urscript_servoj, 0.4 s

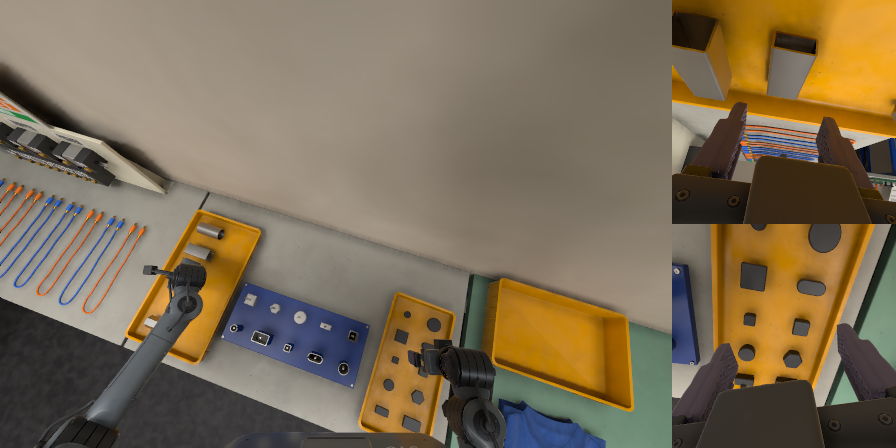R joints -54 0 -1 138 7 -84 -6, 140 -249 172, 0 0 -100, 0 -100 0, 94. L joints -12 36 -20 90 27 -69 -105, 373 506 85, 20 58 -79, -95 32 0, 66. Torso joints 633. Base. Head 0 69. Camera 216 0 940, 36 0 -93, 0 -100 0
servoj([-0.9426, 0.0075, -0.0229, 2.4050, 0.1228, -1.4613, -0.1025]) # right
rq_move(0) # right
servoj([-0.2048, 0.6251, -0.3469, 1.5688, 0.4701, -1.2064, -1.8357]) # left
rq_move(75) # left
set_torso([0.633])
set_base([0.000, 0.000, 0.0000])
set_head([-0.0007, 1.2012])

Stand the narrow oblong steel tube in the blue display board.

servoj([-0.1446, 0.5684, -0.3754, 1.3921, 0.4304, -1.0864, -1.8019]) # left
rq_move(108) # left
set_base([0.000, 0.000, -0.0001])
